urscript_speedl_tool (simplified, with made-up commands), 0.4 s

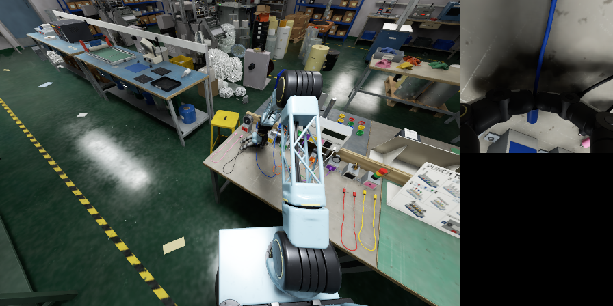R 207 880 823, -5 98 22, -100 -5 -1, 0, tips 0 -14 157, 30 117 163, 0 8 160, -30 115 165. Base. Camera 901, 0 76 65, 100 0 0

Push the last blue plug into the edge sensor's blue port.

speedl(in_tool([0.007, 0.056, -0.178, 0.14, -0.09, 0.54]), a=5)
rq_move(255)
set_thumb([0.000, 0.000, 0.000])
set_index([0.000, -0.022, 0.013])
set_middle([0.000, 0.000, 0.000])
set_ring([0.000, -0.010, 0.009])
set_base([0.000, 0.000, 0.000])
